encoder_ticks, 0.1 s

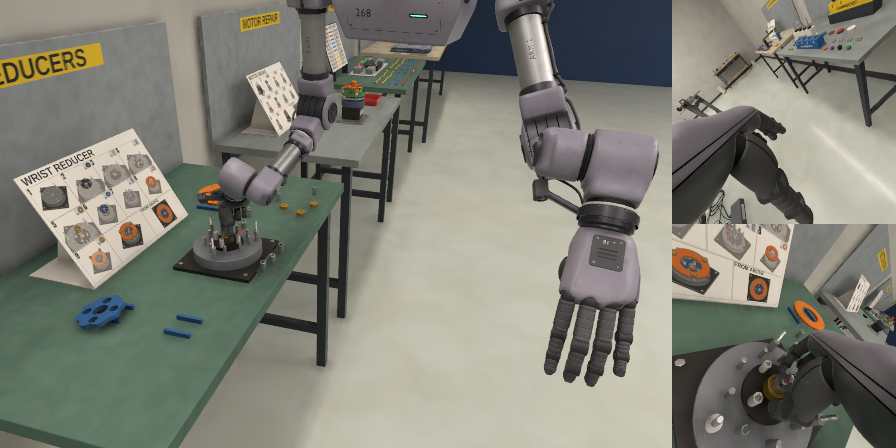R joints -13 0 86 -25 -99 137, 223 -363 69, 2 0 -100, -71 -70 -2, 22, tips 15 21 124, 23 71 125, 5 44 67, -12 42 60, -27 38 55. L joints 22 23 86 23 -72 -2, 593 425 300, 0 0 -100, -100 0 0, 96, tips 15 12 123, 26 -105 124, 5 -106 125, -16 -106 122, -40 -102 103. Torso joints 732. Base. Camera 1140 360 692, -81 -36 -46, -42 91 3
1895,2047,3026,1761,926,3611,22,15,21,124,23,71,125,5,44,67,-12,42,60,-27,38,55,2303,2309,3029,2314,1230,2030,96,15,12,123,26,-105,124,5,-106,125,-16,-106,122,-40,-102,103,732,0,0,2048

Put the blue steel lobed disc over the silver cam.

1881,2048,3093,1757,877,3587,22,15,21,124,23,72,125,5,44,73,-12,41,65,-27,38,58,2302,2309,3029,2314,1230,2030,96,15,12,123,26,-105,124,5,-106,125,-16,-106,122,-40,-102,103,732,0,0,2048
